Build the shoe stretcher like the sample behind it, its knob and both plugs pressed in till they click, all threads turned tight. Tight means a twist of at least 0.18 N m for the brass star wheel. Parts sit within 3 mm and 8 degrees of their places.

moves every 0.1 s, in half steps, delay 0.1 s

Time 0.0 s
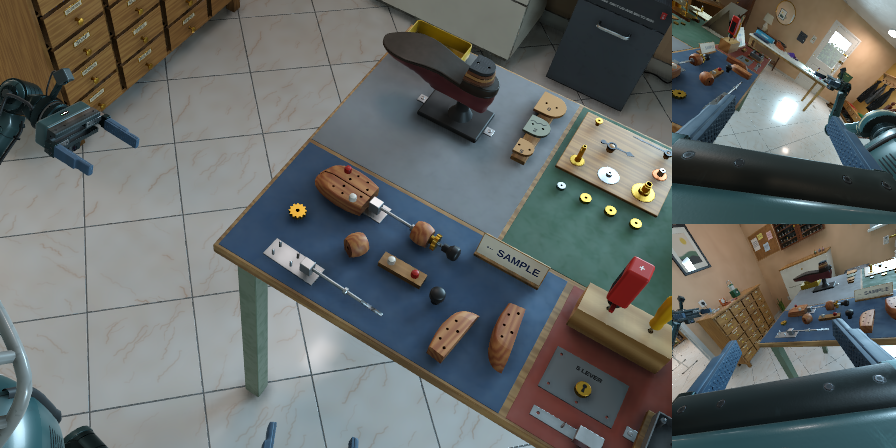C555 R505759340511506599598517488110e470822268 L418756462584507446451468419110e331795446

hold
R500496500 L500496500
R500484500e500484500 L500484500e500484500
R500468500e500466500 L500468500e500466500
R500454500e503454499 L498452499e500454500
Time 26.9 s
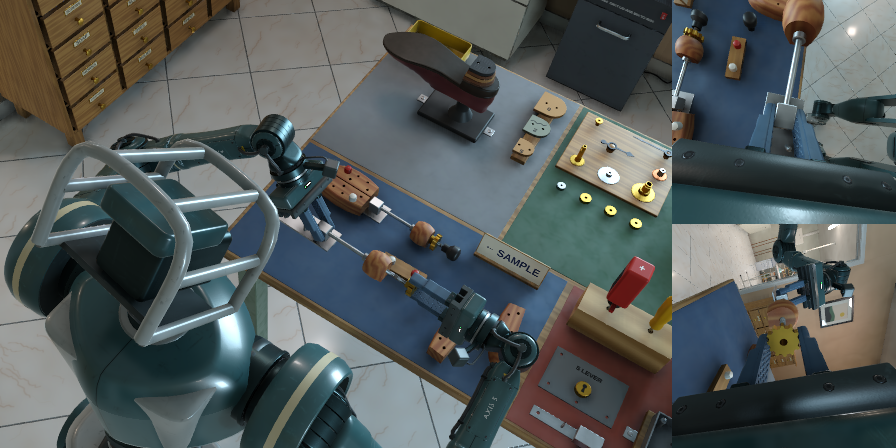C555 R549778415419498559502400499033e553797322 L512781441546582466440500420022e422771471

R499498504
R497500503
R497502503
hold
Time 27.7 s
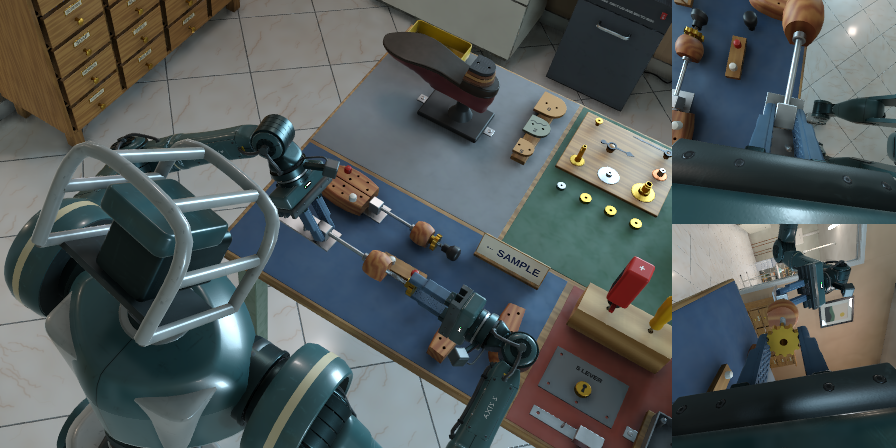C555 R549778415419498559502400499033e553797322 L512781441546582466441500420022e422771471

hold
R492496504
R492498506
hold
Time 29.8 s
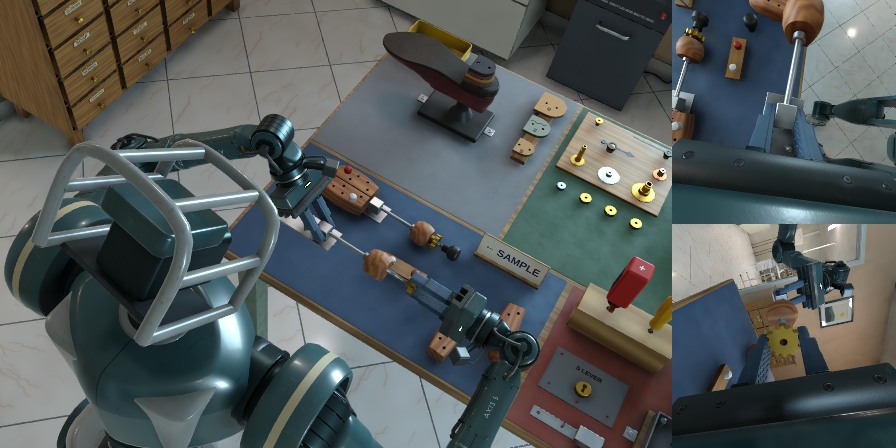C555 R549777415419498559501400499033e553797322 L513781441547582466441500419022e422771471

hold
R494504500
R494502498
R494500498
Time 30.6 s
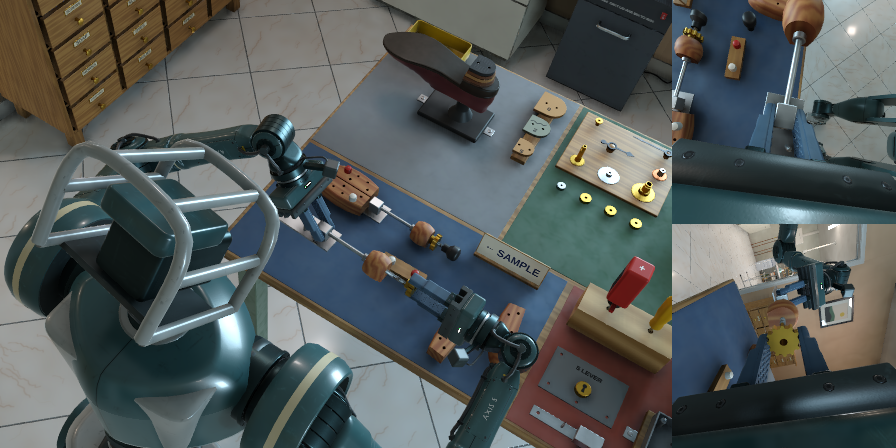C555 R549778414419498559501400499033e553797322 L512781441546582466440500420022e422771471

R498496506
R500500506
R498502506
R497504503
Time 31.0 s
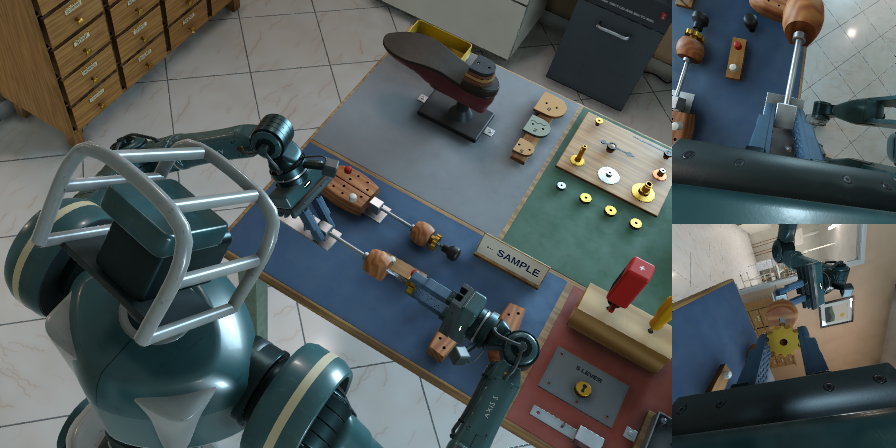C555 R549777415419498559501400499033e553797323 L512781441547582466441500419022e422771471

R492502504
R489500502
hold
hold
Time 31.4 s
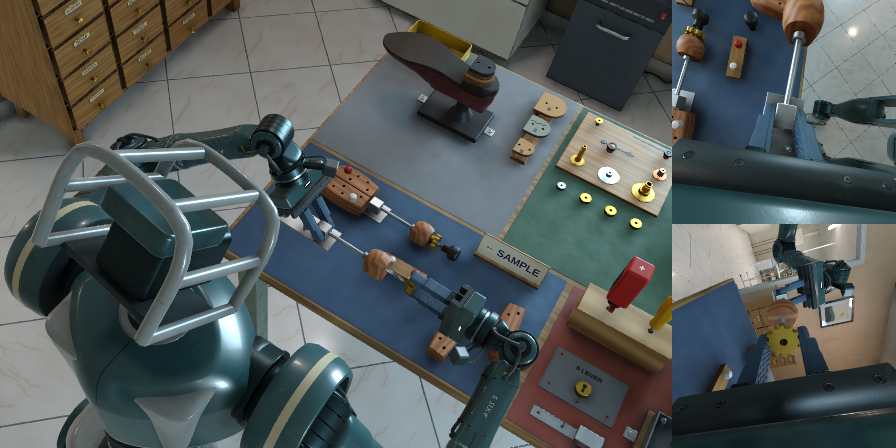C555 R549778415419498559501400499033e553797323 L512781441546582466441500419022e422771471

hold
R497498501
R501498498
R501500498
R498502499
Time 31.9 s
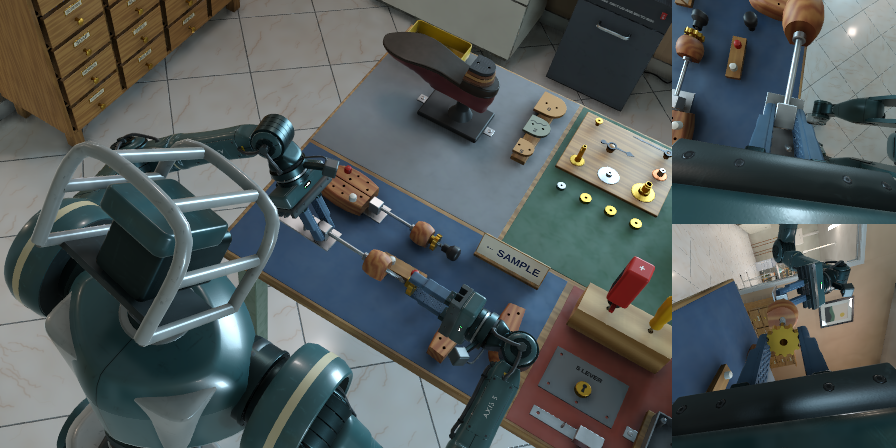C555 R549778415419498559501400499033e553797322 L512781441546582466441500419022e422771471

R496500501
hold
R496498501
hold
R496496501
R497496501
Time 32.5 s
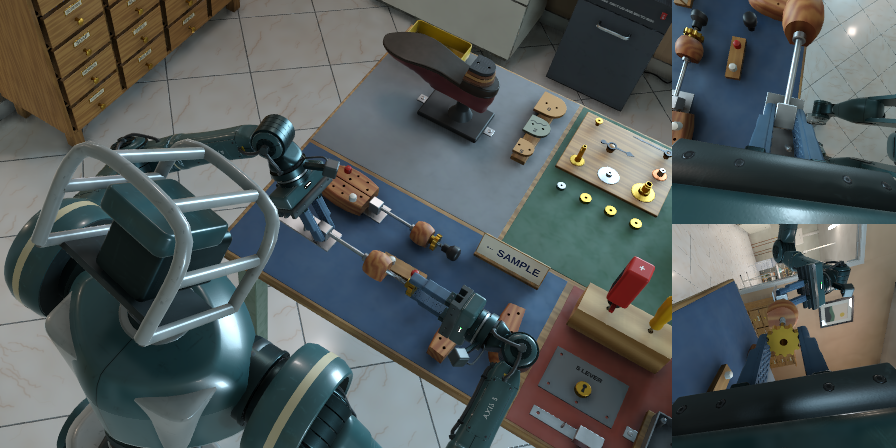C555 R549778415419498559502400499033e553797322 L512781441546582466441500420022e422771471

R499498504
hold
R497500503
R497502503
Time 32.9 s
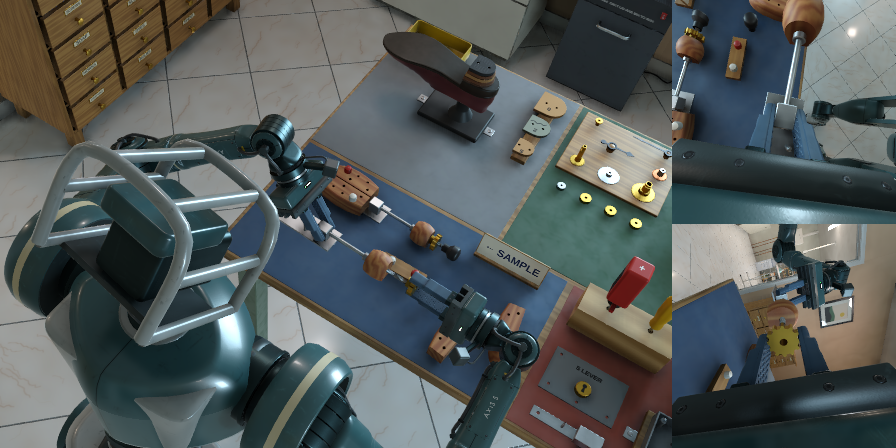C555 R549778415419498559501400499033e553797323 L513781441546582466441500419022e422771471

R497502501
R496502501
R494502498
R494500498
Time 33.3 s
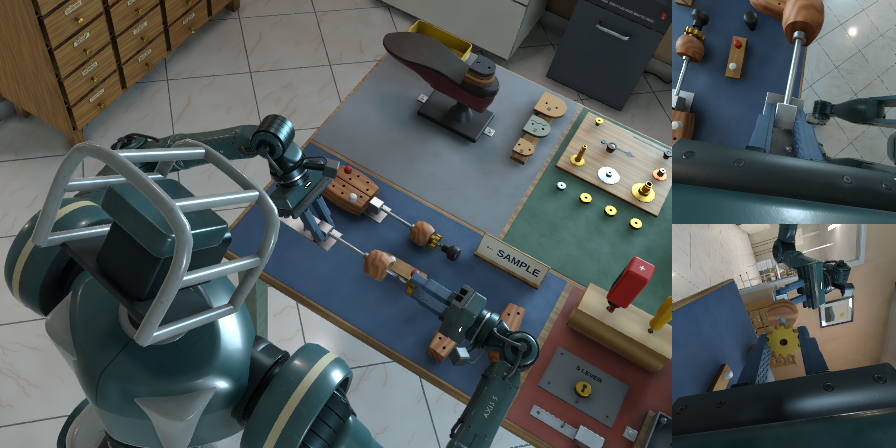C555 R549778415419498559502400499033e553797323 L512781441546582466441500419022e422771471

R494498498
R496496501
R497494501
R497494503
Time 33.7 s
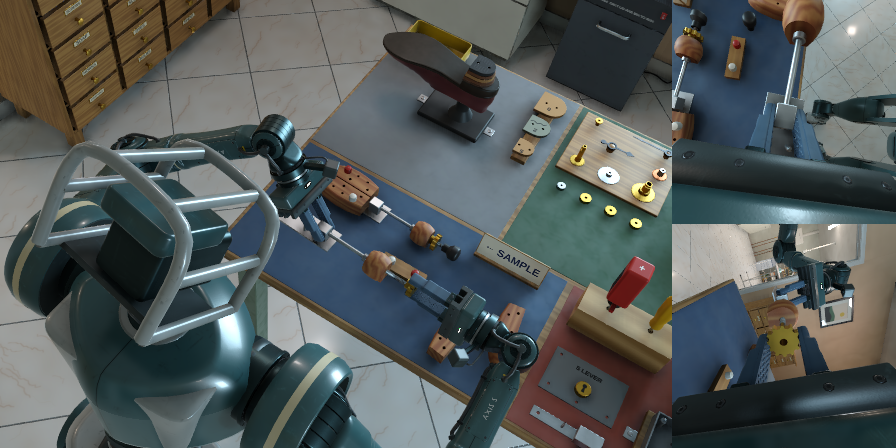C555 R549778414419498559501400499033e552797322 L512781441546582466440500420022e422771471

R498496506
R498500506
R499502504
R497504503
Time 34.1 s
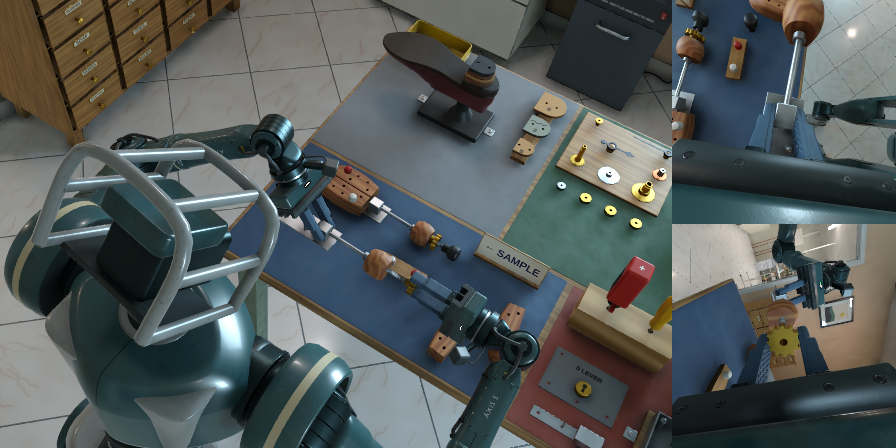C555 R549777415419498559501400499033e553797323 L512781441547582466441500419022e422771471

R496504501
R494504500
R494502498
R492500497
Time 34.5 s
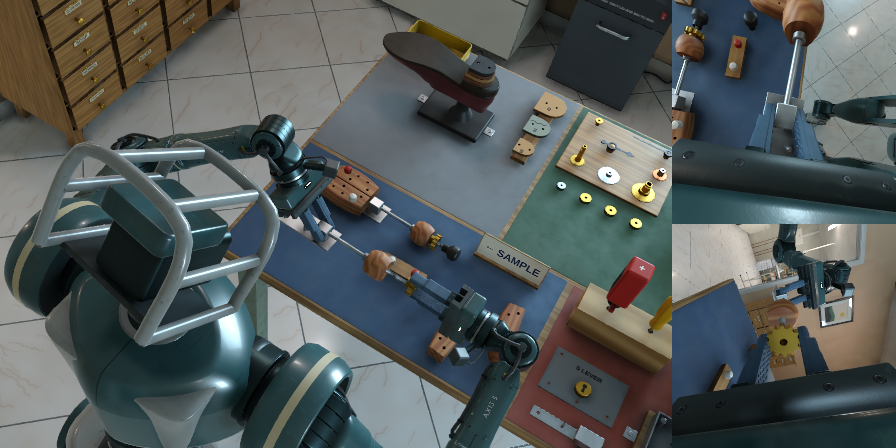C555 R549778415419498559502400499033e553797323 L512781441546582466441500419022e422771471

R492496497
R494494500
R497494503
R499494504
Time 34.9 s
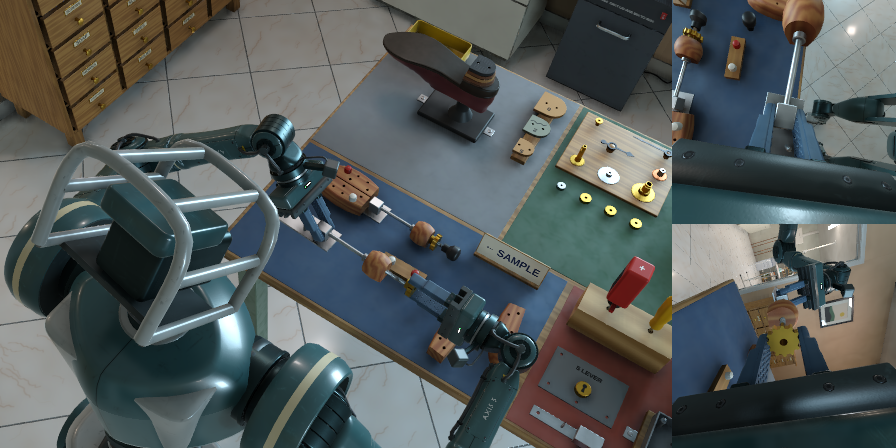C555 R548778414419498559501400499033e552797322 L512781441546582466440500420022e422771471

R498496506
R499498508
R500502506
R496506505
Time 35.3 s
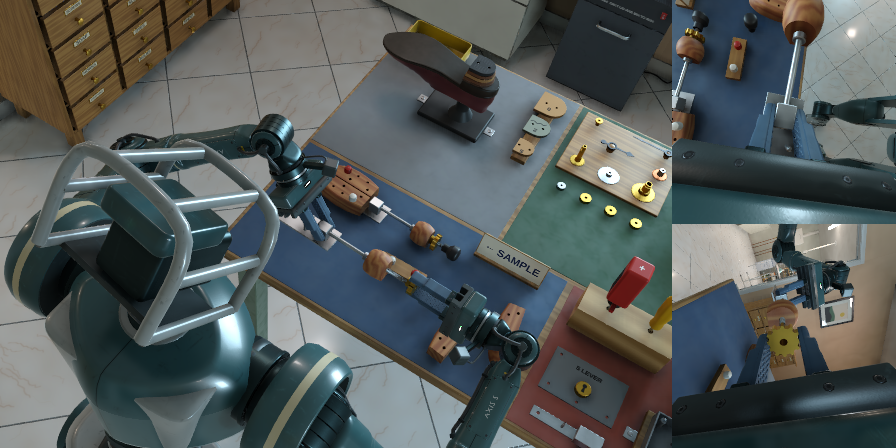C555 R549777415419498559501400499033e553797323 L512781441547582466441500419022e421771471

R493504502
R489500501
R489498501
R490498503
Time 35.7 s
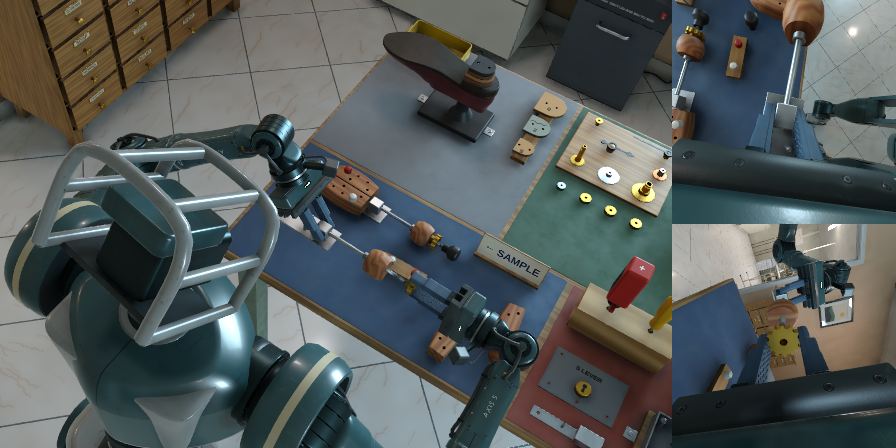C555 R549778415419498559501400499033e553797323 L512781441546582466441500419022e422771471

hold
hold
R498500499
R504500495
R504500495
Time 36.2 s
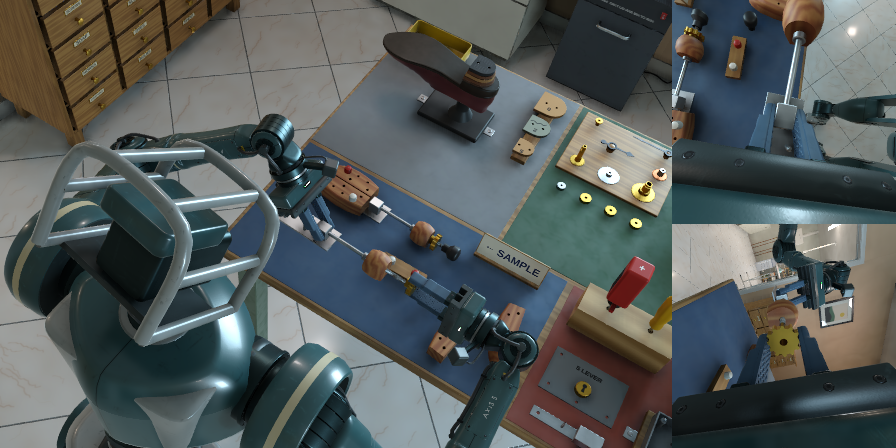C555 R549778415419498559502400499033e553797322 L512781441546582466441500419022e422771471

hold
hold
R501500496
R500500494
hold
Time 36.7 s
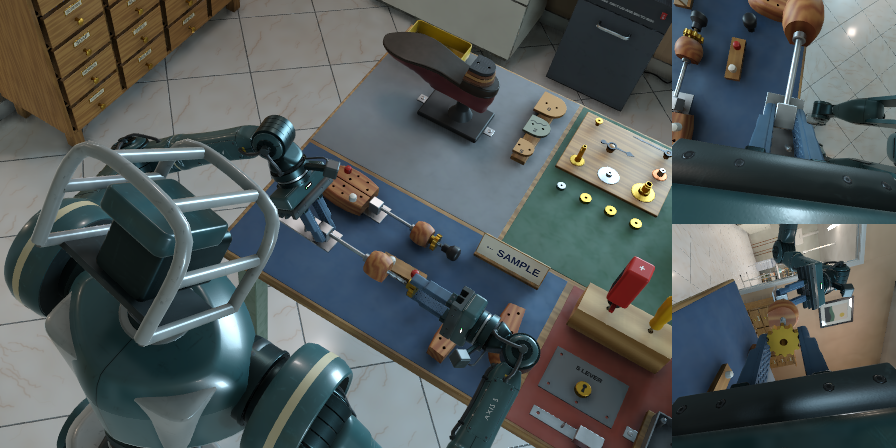C555 R549778414419498559502400499033e553797322 L513781440546582466441500420022e422771471

R496500499
R492500506
R489500509
R492498506
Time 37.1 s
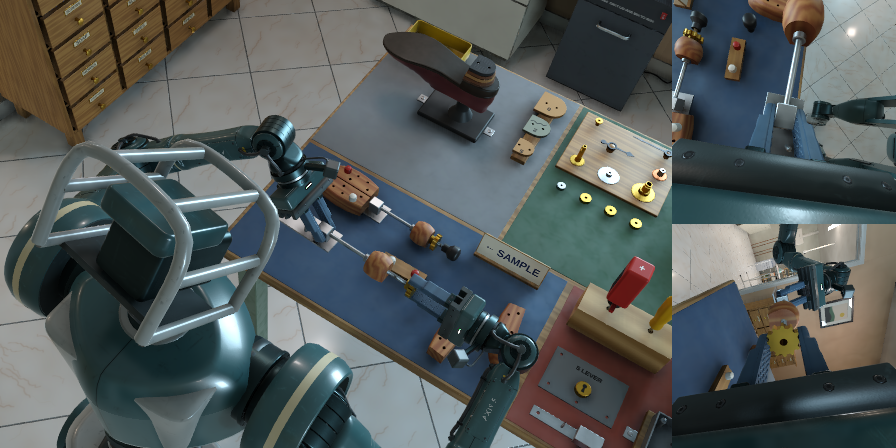C555 R548778414419498559502400499033e552797322 L513781440546582466441500420022e422771471

hold
R500500500
hold
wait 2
R485500512
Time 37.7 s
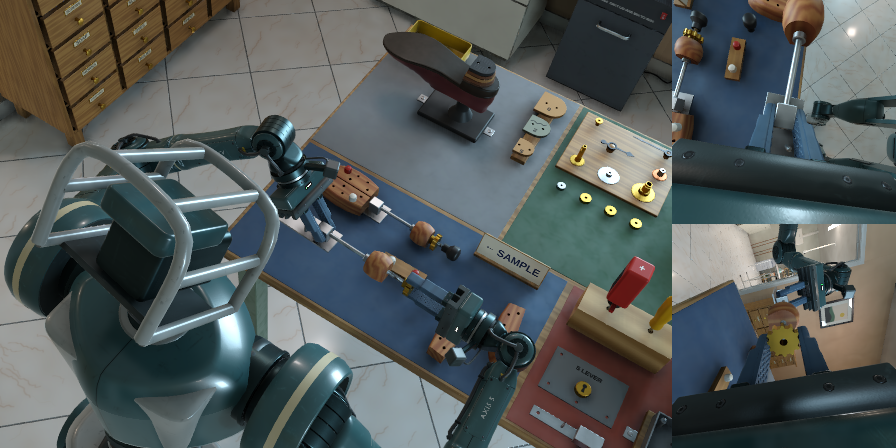C555 R547778415419498559502400499033e552797322 L513781440546582466441500420022e422771471

R471500522
R464498524
R469498521494500504500
R481500512466500524500
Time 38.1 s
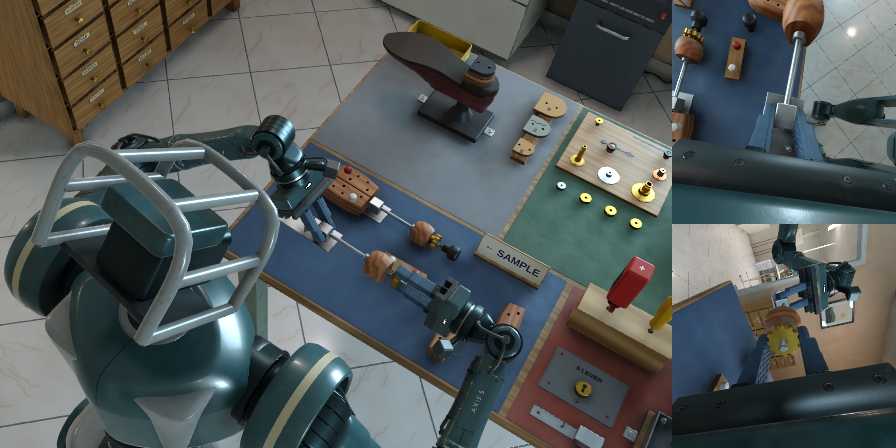C555 R541778419419498559503400501033e551799324 L513781440546582466441500420022e422771471

R494502504434500549500e524476481
R497502501418500561500
R498500499413500563500
R498500499413500563500
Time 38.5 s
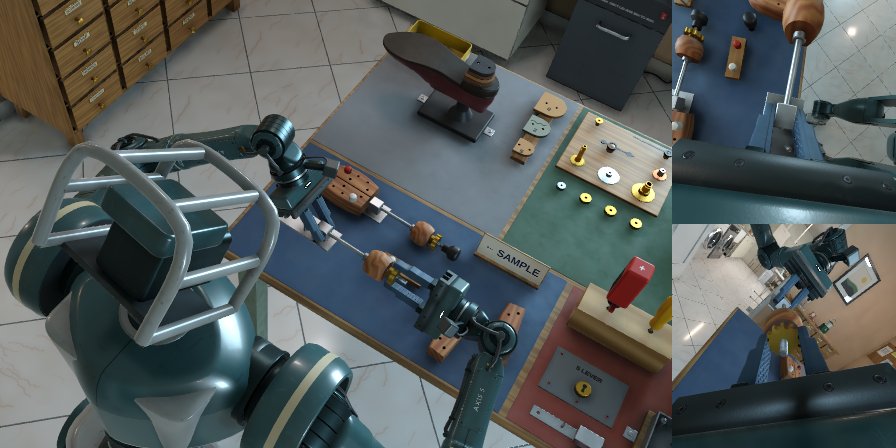C555 R540778420419498559535417545033e554795321 L513781441546582466441500419022e422771471

R498500499415500564500
R498502499415500564500
R498500499413500563500
R498500499413500563500e530454485
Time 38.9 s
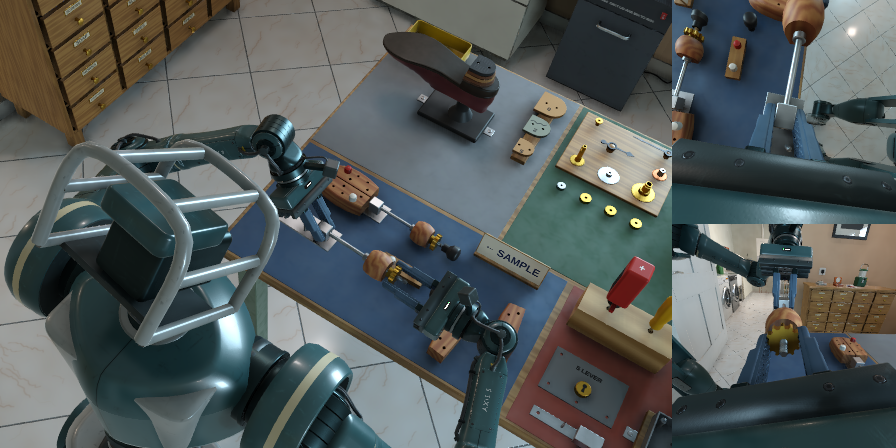C555 R540778420419498559558482579033e560788317 L513781441546582466441500419022e422771471

R498500499415500562500
R501500498415500562500
R501500498415500562500
R500500500415502564500
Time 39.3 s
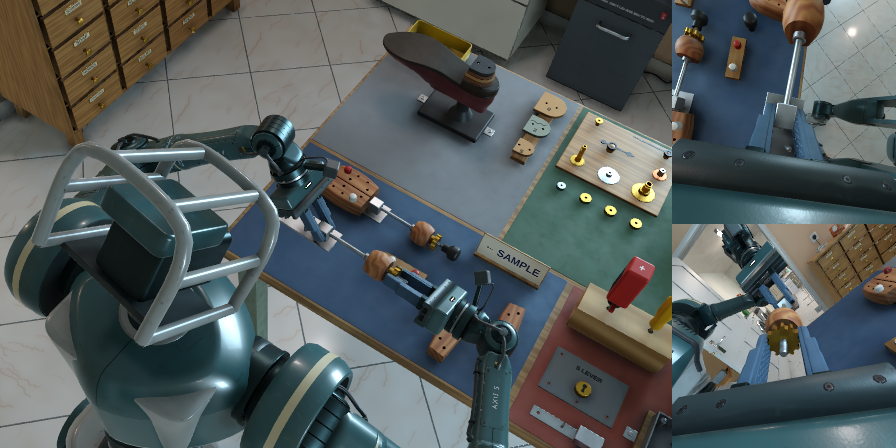C555 R540778420419498558547557567033e566779315 L513781440546582466441500419022e422771471

R500500500415502564500
R500498500415500562500
R500498500415500562500
R500500500413502563500
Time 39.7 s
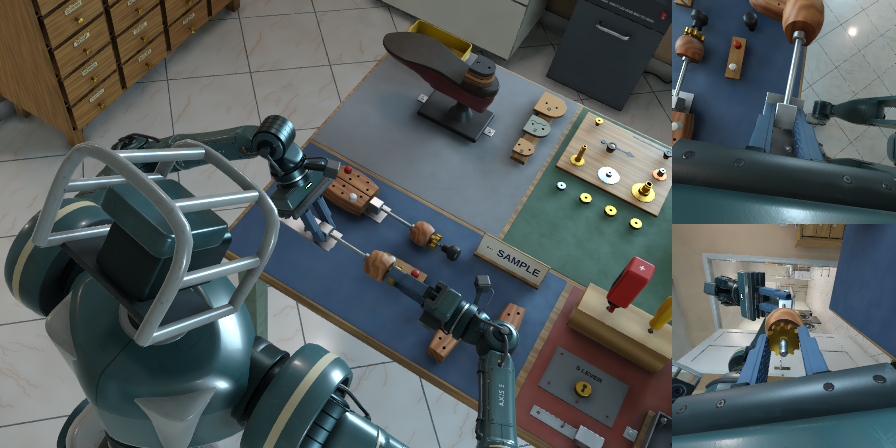C555 R540778420419498558509598516033e569772314 L513781440546582466441500419022e422771471

R500500500413502563500
R502500501415500562500
R502498501415500562500
R502498501415500562500
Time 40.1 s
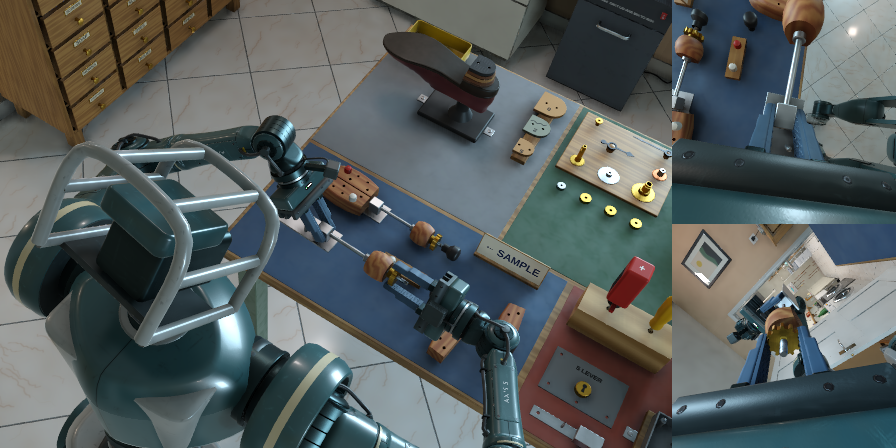C555 R540778420419498558465582455033e572766314 L513781440546582466441500419022e422771471

R500500500415502564500
R500500500415502564500
R502500501417502563500
R502500501417502563500
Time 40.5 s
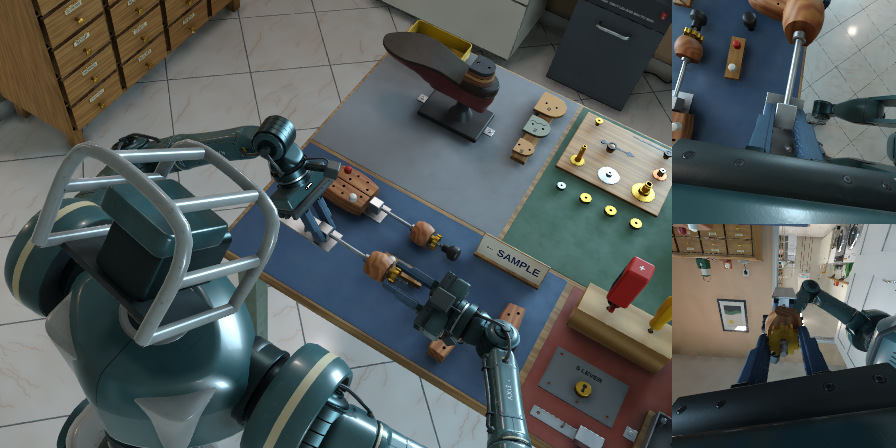C555 R540777420419498558442517420033e574762314 L513781440546582466441500420022e422771471

R502500501415502564500
R502500501415502564500
R502500501415502564500
R502500501415502564500
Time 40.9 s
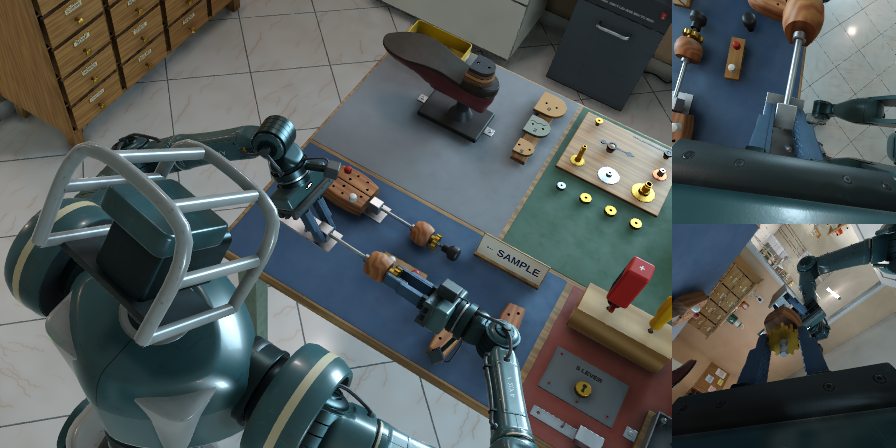C555 R540777420419498558453443433033e575760315 L513781440546582466440500420022e422771471

R502500501415502564500
R502502501417502563500
R502502501420502559500
R503500499449500538500
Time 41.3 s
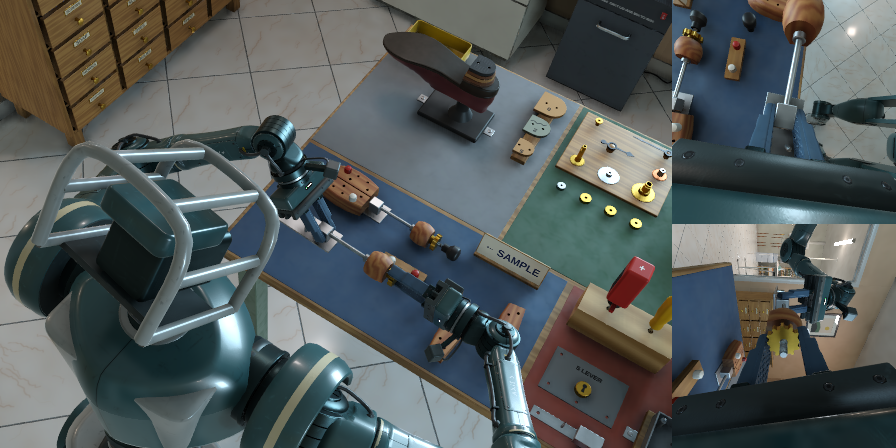C555 R540778420419498559491402484033e575757316 L513781440546582466441500420022e422771471

R503500499480500514500
hold
hold
R501500498501500498513
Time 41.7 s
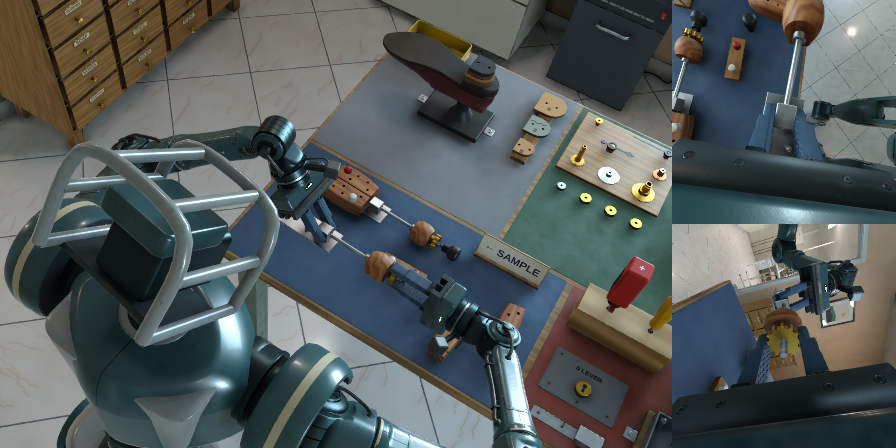C555 R540778420419498559503400500033e576757316 L513781440546582466441500419022e422771471

hold
hold
hold
R500500500508500496500
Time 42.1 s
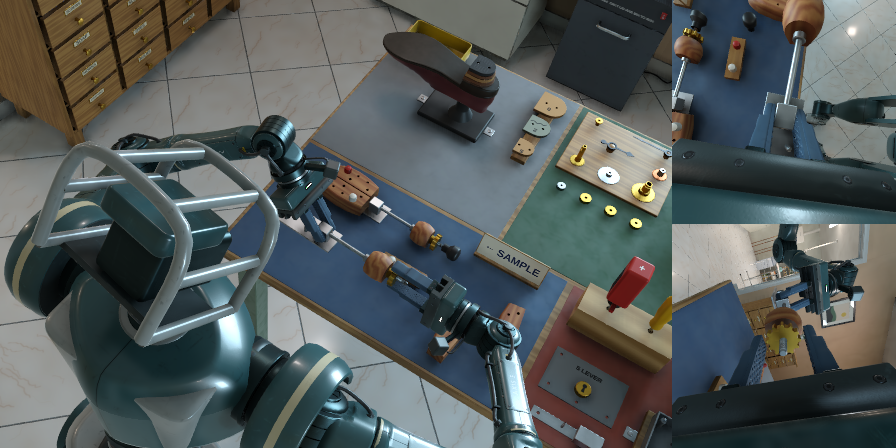C555 R540778420419498559502400500046e576756316 L513781440546582466441500420022e422771471

R500500500537500472500e500498500
R498500499569500447500
R498498499585500436500 L500498500499500497500
R498500499588500433500
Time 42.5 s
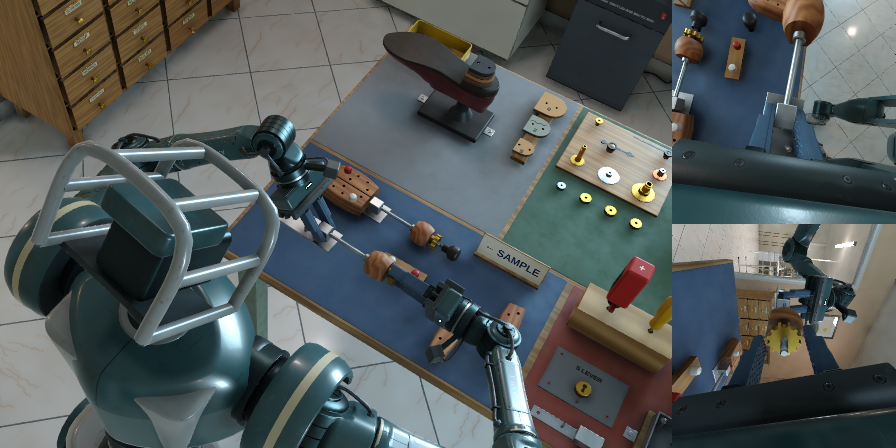C555 R540778420419498559477409466046e576756316 L513781440546582466441500420022e422771471

R500500500588500433500
R500500500587500432500
R500500500588500433500
R498500499588500433500
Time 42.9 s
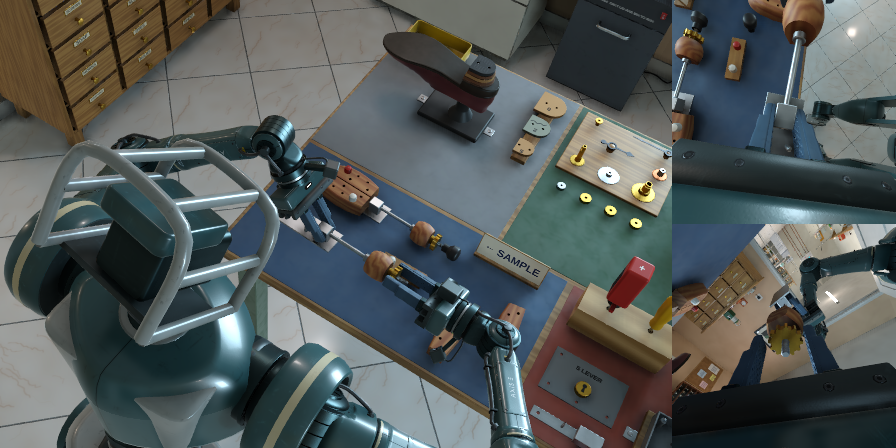C555 R540778420419498559445468423046e575759315 L513781440546582466441500420022e422771471

R498500499588500433500
R500500500587500432500
R500500500588498433500
R498500499588498433500
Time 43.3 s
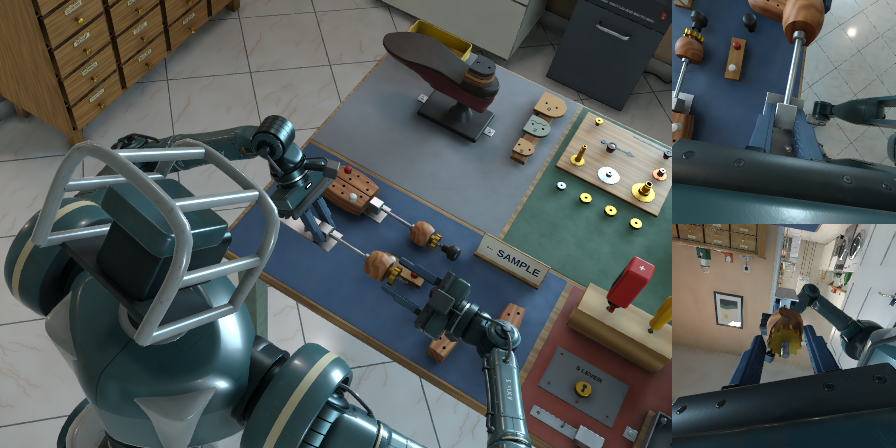C555 R540778420419499559447547429046e573763314 L513781440546582466441500420022e422771471

R500500500588500435500
R500500500588500435500
R497500501588500435500
R498500499588500433500
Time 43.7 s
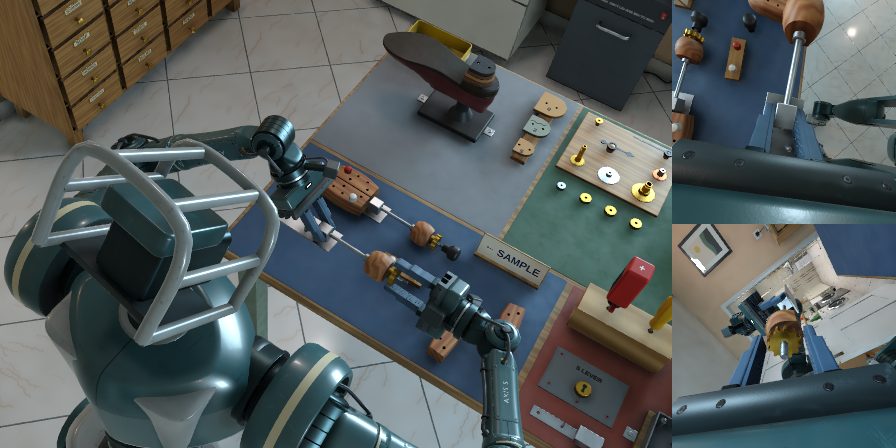C555 R540778420419498559483596480046e572767314 L513781440546582466441500420022e422771471

R498500499588500433500
R500500500588500433500e489524501
R499500502588500433500
R498500499588500433500
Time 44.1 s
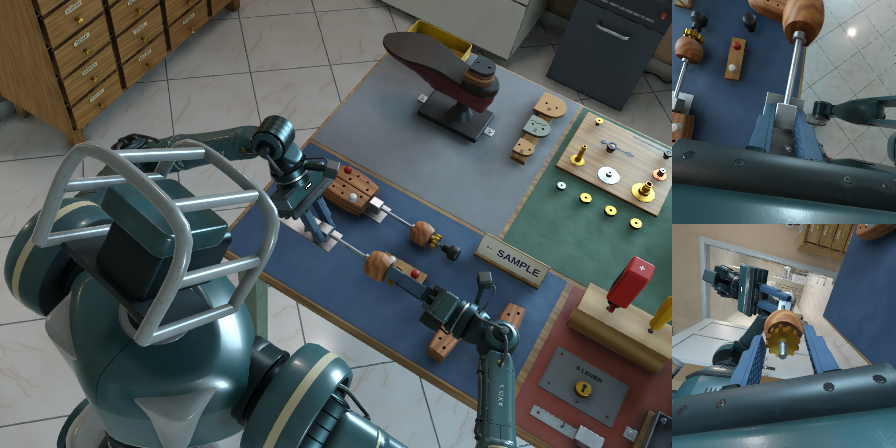C555 R540778420419499559536579550046e568774314 L513781440546582466441500420022e422772471

R498500499588498435500
R498498499588498435500
R499500502588500435500
R497500501588500435500
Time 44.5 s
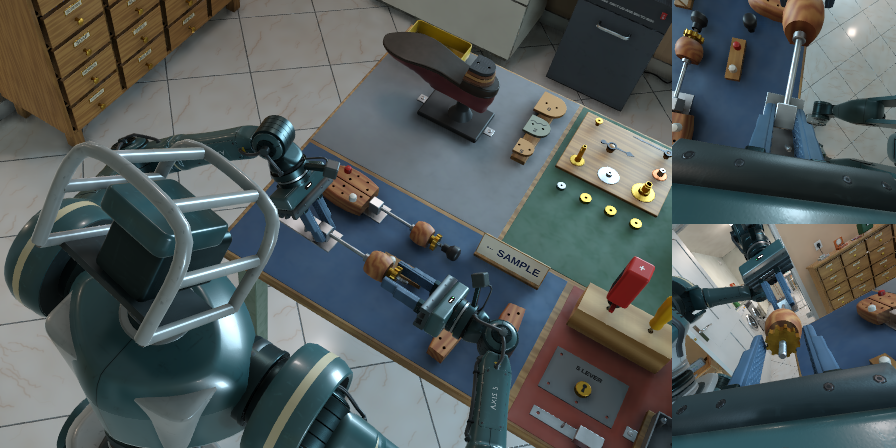C555 R540778420419498559558519580046e565781315 L513781440546582466441500420022e422772471

R498500499588500435500
R498500499588500433500
R500498500588498433500
R500498500588498433500
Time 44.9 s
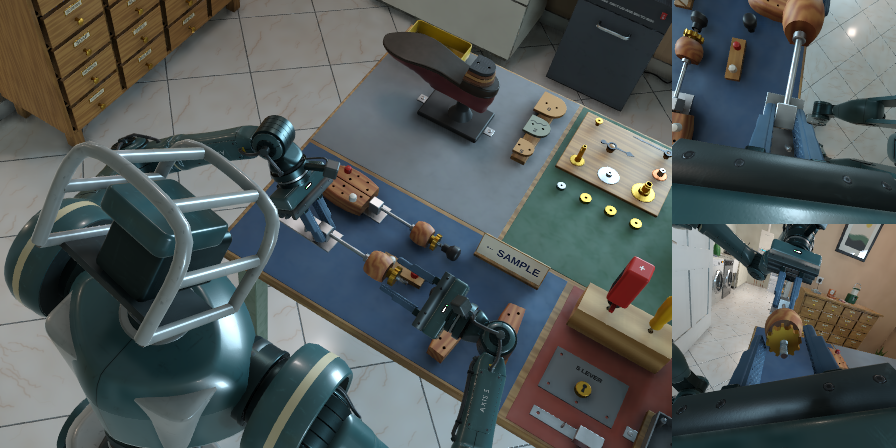C555 R540778420419498559549441565046e559790318 L513781440546582466441500420022e422772471

R500500500588500435500
R498500499581500441500
R497500501553500461500
R499500502520500486500
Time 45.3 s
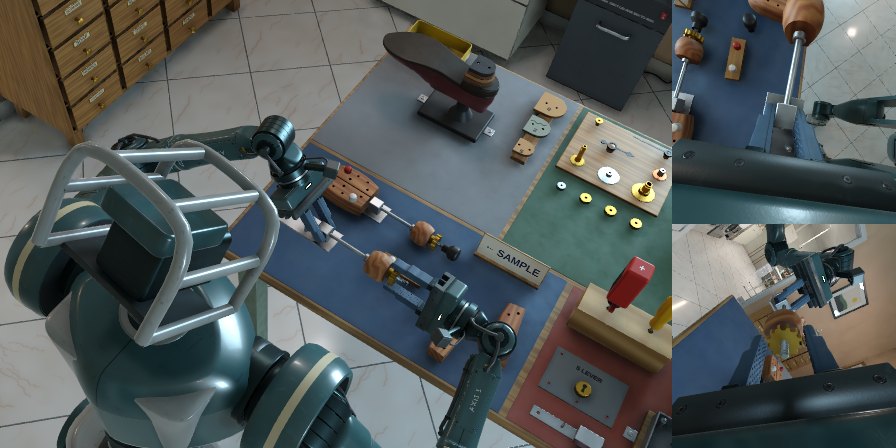C555 R540778420419498559513402514046e552798323 L513781440546582466441500420022e422772471

hold
hold
R500498500498500499483
hold
hold
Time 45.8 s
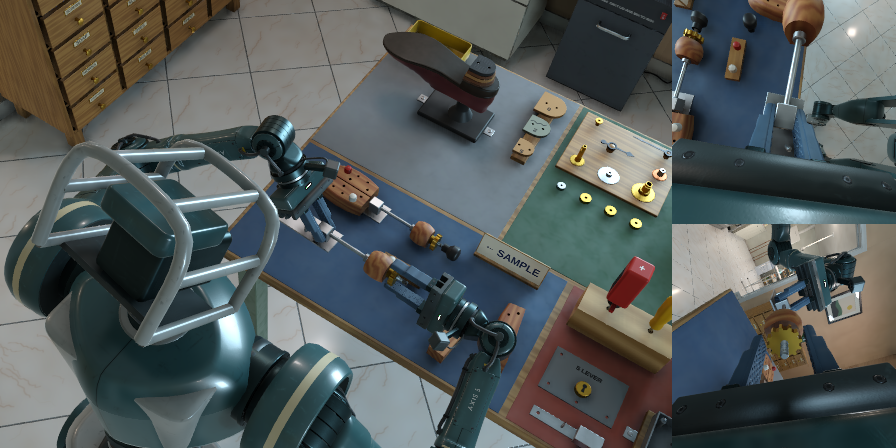C555 R540778420419498559510401510046e551798323 L513781440546582466441500420022e422772471

hold
hold
hold
R499500497494500506494
R499500497463500528500
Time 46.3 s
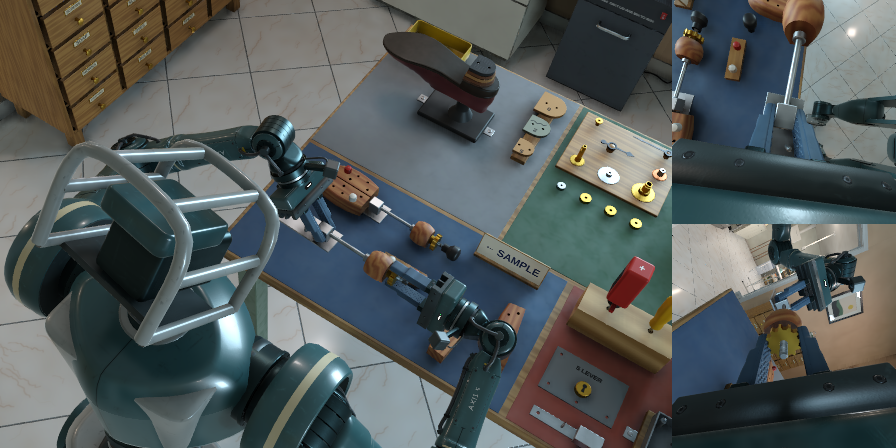C555 R540778420419499559509401510034e551798323 L513781440546582466441500420022e422772471

R500500500431500553500e527470477
R500500500415500564500
R501500498412500565500
R501500498412500565500
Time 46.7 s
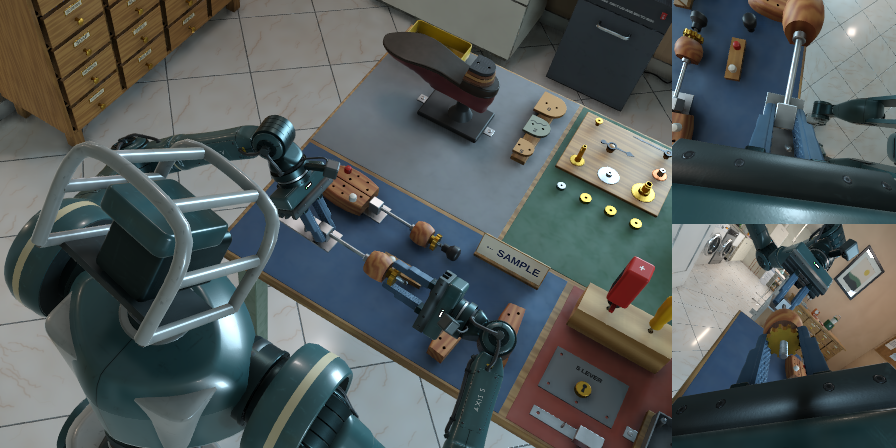C555 R540778420419498559542429556034e558791319 L513781440546582466440500420022e422772471

R501500498412500567500
R503500499412500567500
R503500499415500564500
R503500499435500548500
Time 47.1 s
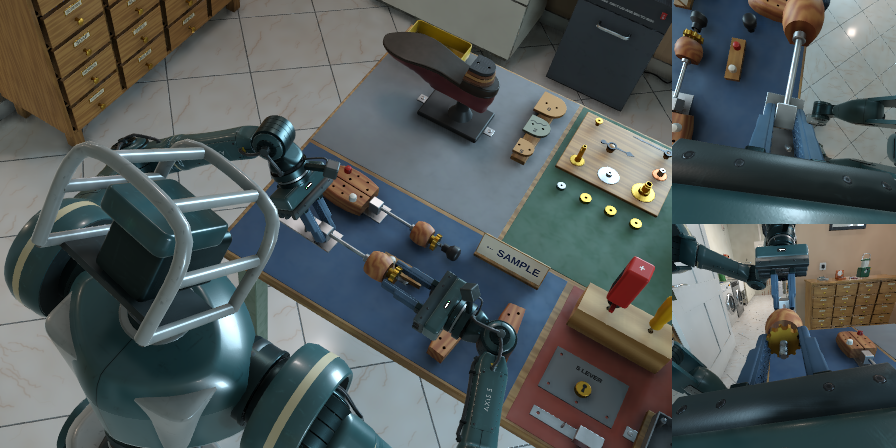C555 R540778420419498559559493581034e562785316 L513781440546582466441500420022e422772471

R503500499455500531500e515474493
R503500499467500523500
R503500499469502521500
R503500499471502522500
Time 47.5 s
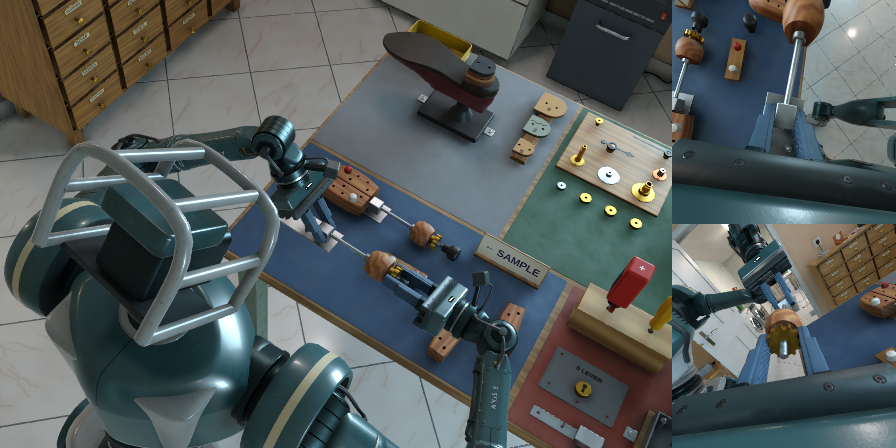C555 R540778420419498558553539575034e565780315 L513781440547582466441500419022e422772471

R503500499469500523500
R503500499447500539500
R503500499424502556500
R503500499415502564500
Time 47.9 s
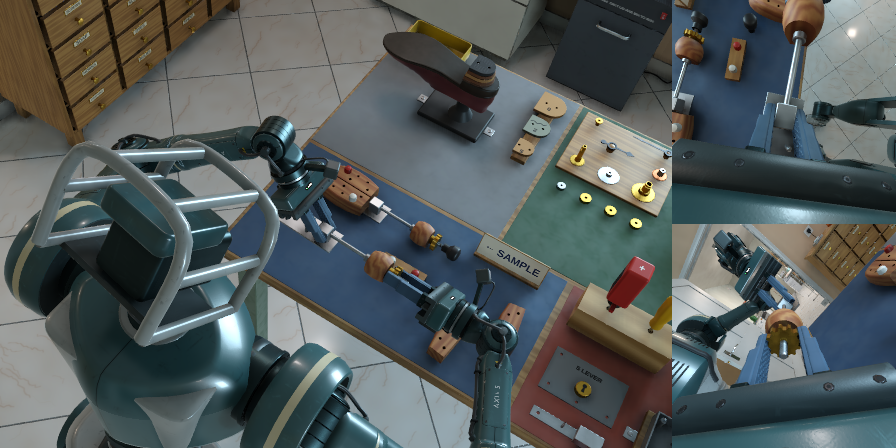C555 R540778420419498559541570559034e567776314 L513781440547582466441500419022e422772471

R504500499412500565500
R504500499410500566500
R504500499410500566500
R503500499412502565500
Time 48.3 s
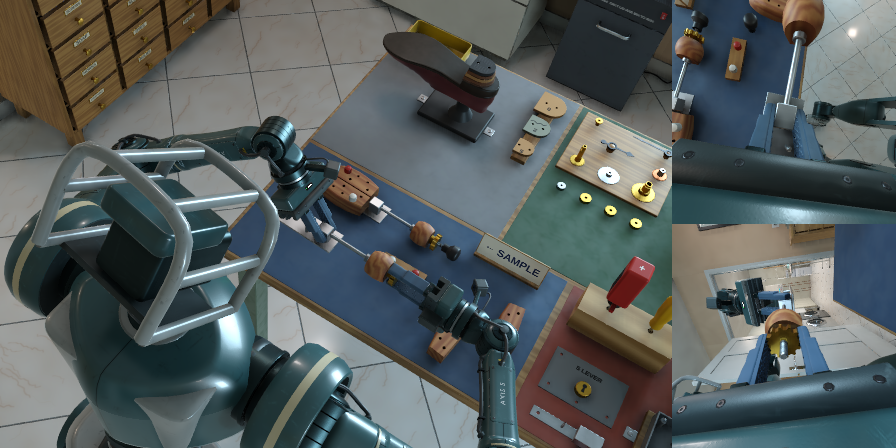C555 R540778420419498559492599492034e571768314 L513781440546582466441500419022e422772471

R505500498412502565500
R505500498410500566500
R504500499410500566500
R504500499412502567500
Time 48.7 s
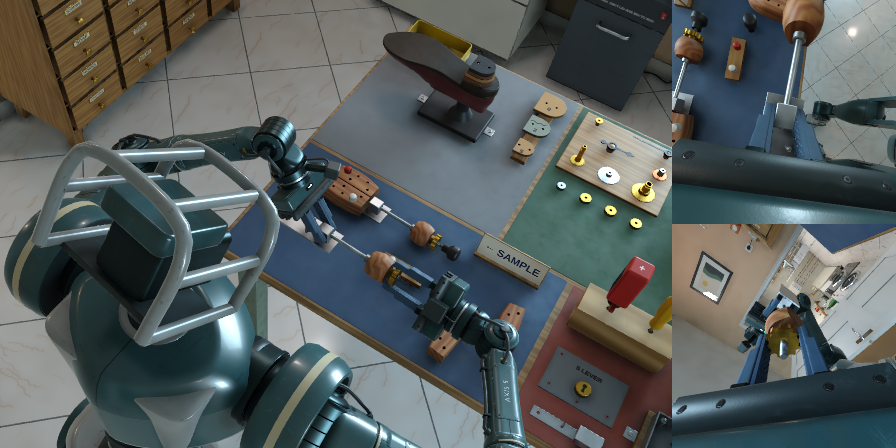C555 R540778420419498559452559435034e573764315 L513782440546582466441500419022e422771471

R503500497412502567500
R505500498412500567500
R504500499412500567500
R504502499410500566500
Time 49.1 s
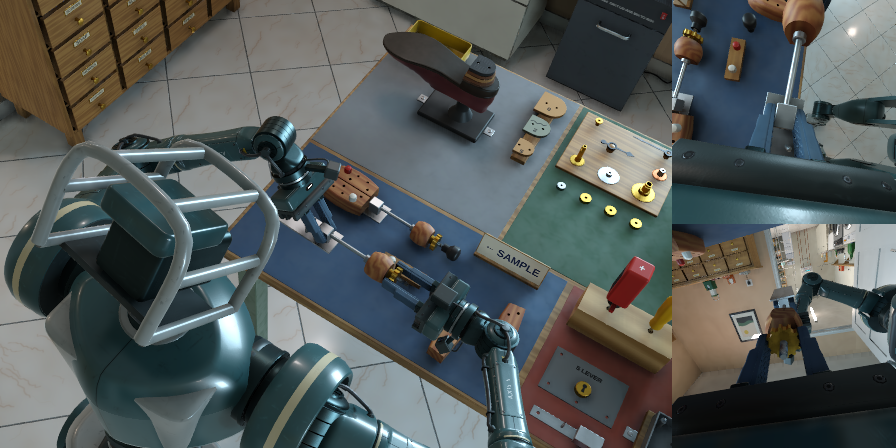C555 R539778420419498559442492419034e574761315 L513781440546582466441500420022e422771471

R503502497412500567500
R503500497412500567500
R505500498412500565500
R505500498412500567500
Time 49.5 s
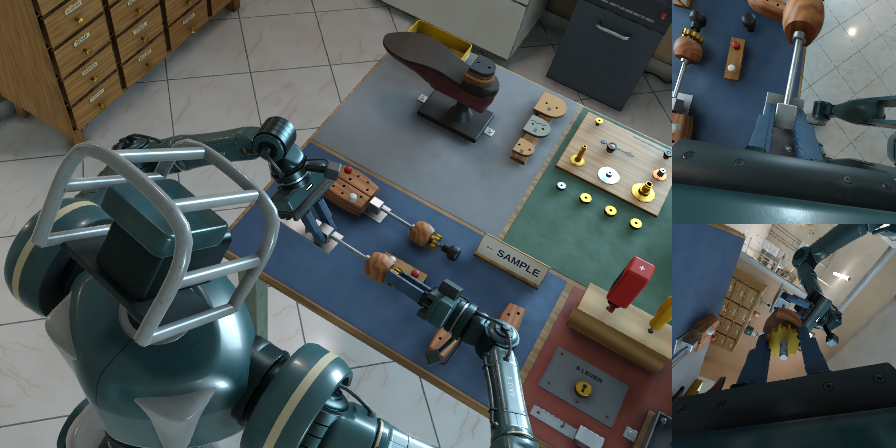C555 R539778420419498559465421450034e575758316 L513782440546582466441500420022e422771471

R503500497417500563500
R503500497448500539500
hold
R503500497497500501500
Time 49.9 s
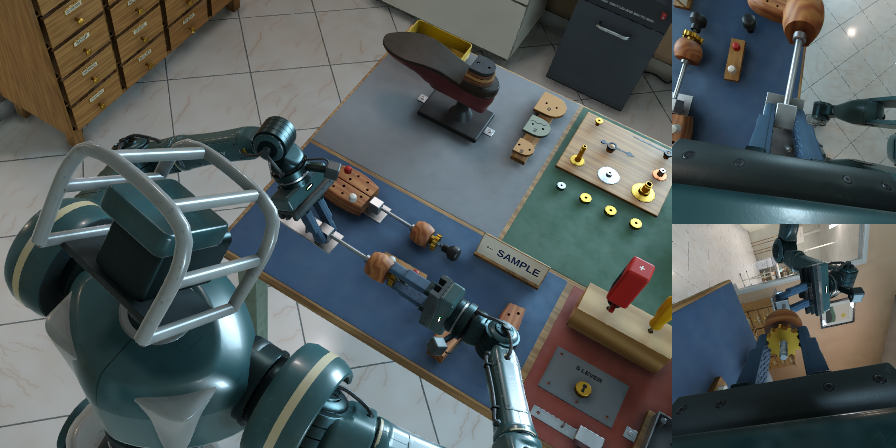C555 R539778420419498559504400503034e576756316 L513781440546582466440500420022e422772471

hold
hold
R500500500500500500500
hold
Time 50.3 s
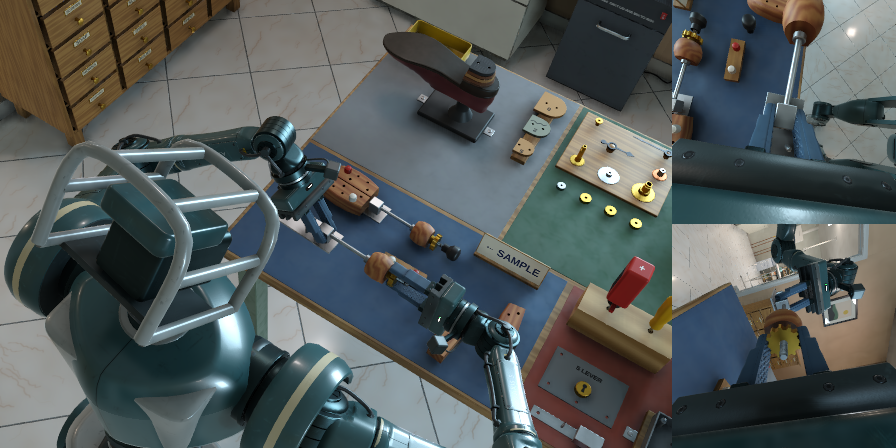C555 R539778420419498559504400503034e576756316 L513781440546582466440500420022e422772471

hold
hold
R500500500500500500500
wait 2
L497496501
R501500498501500498512
